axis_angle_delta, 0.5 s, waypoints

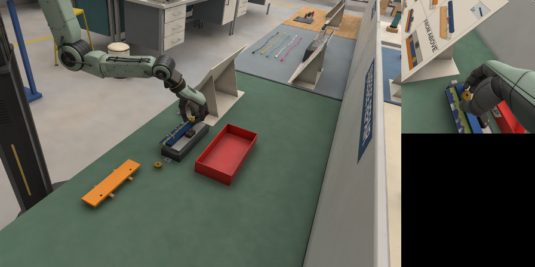R 554 -265 76, 0 1 -100, 98 -21 0, 30, tips 20 31 149, 31 81 150, 8 81 150, -13 48 80. Base. Camera 118 -1179 712, 38 72 -57, 91 -41 10

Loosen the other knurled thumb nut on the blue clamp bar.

position: 0.0 0.0 0.0; rotation: -0.02 0.01 -1.00 31.4; gripper: 3.0; thumb: 0.0 0.0 0.0; index: 0.0 0.0 0.0; middle: 0.0 0.0 0.0; ring: 0.0 0.0 0.0
base: 0.0 0.0 0.0
